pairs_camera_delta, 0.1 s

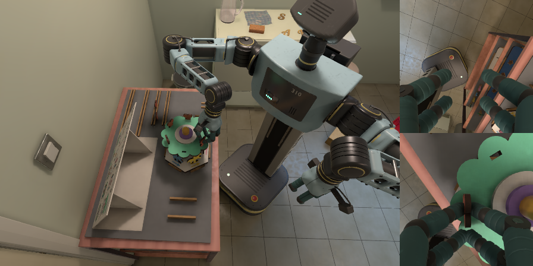R 22 18 880, -17 66 73, -82 -50 26, 0, tips 19 -7 130, 19 8 131, -19 5 130, -19 -5 130. L 304 168 638, 0 54 84, -94 28 -18, 33, tips 19 25 131, 19 -25 131, -19 -25 131, -19 25 131. Base. Camera 936, 0 -54 -84

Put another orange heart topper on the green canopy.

R: position x=+0 y=+2 z=+4 rotation rx=+1.0 ry=-0.9 rz=+1.0 thumb thumb_x=+0 thumb_y=+23 thumb_z=-14 index index_x=+0 index_y=-36 index_z=-26 middle middle_x=+0 middle_y=-32 middle_z=-25 ring ring_x=+0 ring_y=+32 ring_z=-25 | L: position x=+0 y=+1 z=+0 grip=+1 thumb thumb_x=+0 thumb_y=+0 thumb_z=+0 index index_x=+0 index_y=+0 index_z=+0 middle middle_x=+0 middle_y=+0 middle_z=+0 ring ring_x=+0 ring_y=-1 ring_z=+0 | base forward=+0 left=+0 turn_left=+0.0
